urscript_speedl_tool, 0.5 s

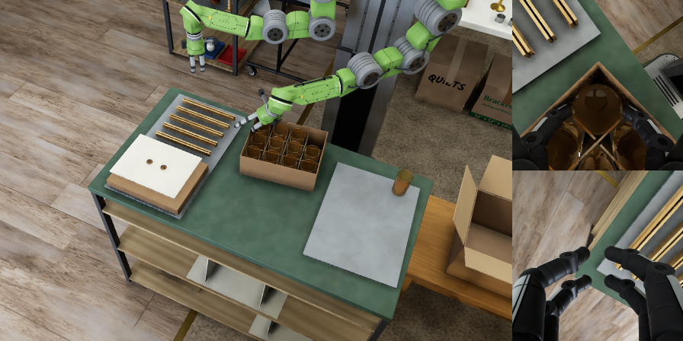R -194 1335 1544, 0 100 0, 20 0 -98, 15, tips 19 -15 146, 18 15 147, -18 15 146, -18 -15 147. L 69 1377 1285, -22 89 40, 88 0 48, 126, tips 18 98 131, 18 -104 128, -18 -34 148, -18 35 148. Base. Camera 1482, 3 79 61, 100 -3 0

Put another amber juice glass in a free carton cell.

speedl(in_tool([0.000, 0.000, 0.000, 0.00, 0.00, 0.00]), a=5) # right
rq_move(226) # right
set_thumb([0.000, 0.000, 0.000]) # right
set_index([0.000, 0.000, 0.000]) # right
set_middle([0.000, 0.000, 0.000]) # right
set_ring([0.000, 0.000, 0.000]) # right
speedl(in_tool([0.000, 0.000, 0.000, 0.00, 0.00, 0.00]), a=5) # left
rq_move(0) # left
set_thumb([0.000, 0.000, 0.000]) # left
set_index([0.000, 0.000, 0.000]) # left
set_middle([0.000, -0.047, 0.007]) # left
set_ring([0.000, 0.037, 0.005]) # left
set_base([0.000, 0.000, 0.000])
